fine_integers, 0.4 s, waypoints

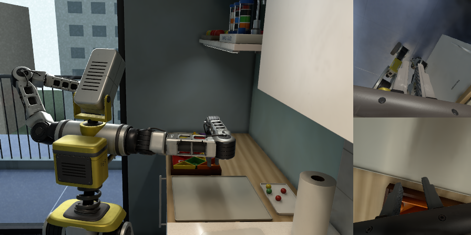R 337 -471 92, -4 -6 -100, -66 75 -2, 36. L 321 159 220, 0 0 -100, 42 -91 0, 14. Base. Camera -997 -528 697, 95 17 -27, 19 -98 2
33682,-47136,9156,10851,-28838,665,3567,32088,15942,22000,-30650,-6689,-6,1396,0,0,0

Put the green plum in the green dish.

29451,-61489,9043,17521,-25236,1182,3567,32083,15943,22004,-30647,-6688,-11,1396,0,-2,4
